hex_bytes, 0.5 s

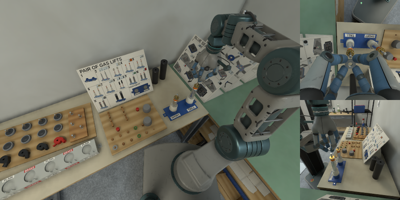R 266 506 478, 0 100 0, -96 0 27, 23, tips 0 -20 157, 22 0 157, 0 22 158, -21 0 157. Base. Head 1 57. Camera 788, 0 84 55, 100 0 0

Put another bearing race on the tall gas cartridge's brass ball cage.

8167F593D800800800F2C8007F180B80380D80A8008008007F380D809800800800800800
